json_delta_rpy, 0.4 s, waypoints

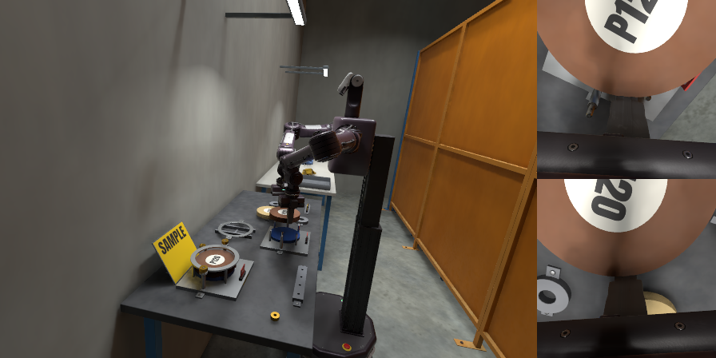R 355 122 126, 1 -2 -100, 92 40 0, 0. L 286 277 126, -1 1 -100, -91 -40 0, 0. Base. Camera 181 1438 624, 18 -95 -25, -98 -20 7

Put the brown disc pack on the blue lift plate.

{"right": {"position": {"x": -4.2, "y": 6.6, "z": 1.7}, "rotation": {"roll": 1.2, "pitch": 0.5, "yaw": 0.3}}, "left": {"position": {"x": 3.8, "y": -6.7, "z": 1.9}, "rotation": {"roll": -0.8, "pitch": -0.4, "yaw": 0.0}}, "base": {"forward": -5.5, "left": 16.1, "turn_left": -0.2}}
